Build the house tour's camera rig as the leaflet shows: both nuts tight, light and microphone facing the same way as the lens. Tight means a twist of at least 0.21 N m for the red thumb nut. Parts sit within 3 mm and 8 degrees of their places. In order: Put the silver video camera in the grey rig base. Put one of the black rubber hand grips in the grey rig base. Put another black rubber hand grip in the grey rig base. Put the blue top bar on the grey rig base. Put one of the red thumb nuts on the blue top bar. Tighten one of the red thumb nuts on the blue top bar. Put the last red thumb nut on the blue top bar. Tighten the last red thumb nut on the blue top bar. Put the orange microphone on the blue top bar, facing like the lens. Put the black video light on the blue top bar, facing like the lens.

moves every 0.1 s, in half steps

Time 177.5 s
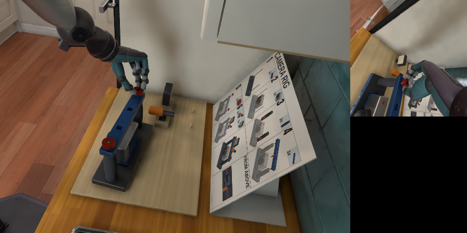C542 R486619403538590478549501587019t515529624i524564625m505563625r490543556l478542551e410500361

Rt502514496
Rt503516495i499495499m500491496
Rt503518495i499494499m500490496
R498504497t503519494i499493498
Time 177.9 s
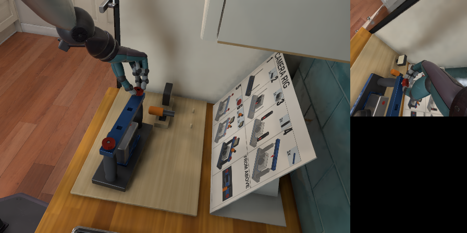C542 R486619403538590478549501587019t515529624i524564625m505563625r490543556l478542551e410500361

Ri499493498
Rt502514496i499495499m500492497
Rt501505499i500498500m500497499
Rt500499500i500501500m500501500
Rt500497500i500503500m500503500
Rt500495500i500505500m500506500
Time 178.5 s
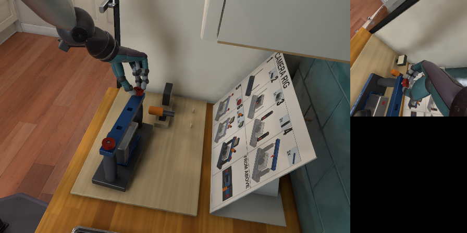C542 R486619403538590478549501587022t514527624i524566625m505563624r490543556l478542551e411500361

Rt501492500i500508500m500512501r500500503l500498504
Ri500506500m501512501r500499504l500499503
Rt501497500m501506500r500498507l501498506
Rm501500500r500499504
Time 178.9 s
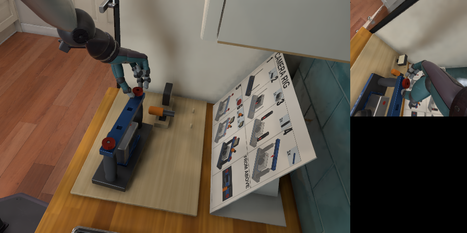C542 R486620403538590478549501587039t515520624i524573625m506575625r490542560l478540554e411500361

Rr500501503l500500503
Rr500500502l500500502
Rl500500502
hold
Rr500499501
Rr500499501
R497500499501500502500r500499501
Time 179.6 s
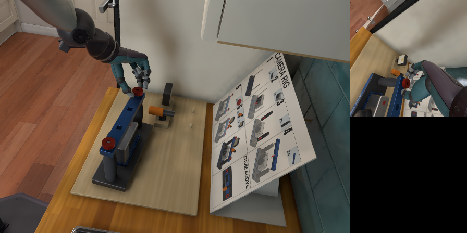C542 R486620403538590478549501587038t515520624i524573625m506574625r490540565l478539559e411500361

R499500498507500510500r500500501
R501500497512500521500
R503498493518500529500
R504496492520502535500
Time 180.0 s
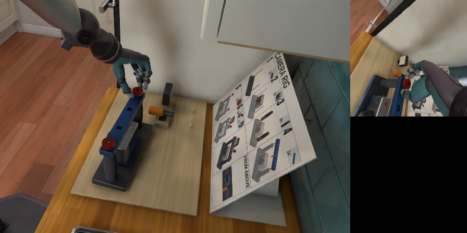C542 R485620403530594482549501587038t515520624i524573625m506574625r490540566l478539559e413503353

R504494492522502536500
R504494495522502536500
R502496496522500536500
R502496496521500534500
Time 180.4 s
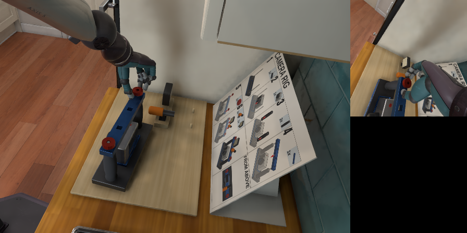C542 R486620403512599492549501587038t515520624i524573625m506574625r490540566l478539559e416513338

R501496494515500526500
R501496497510500518500
hold
hold
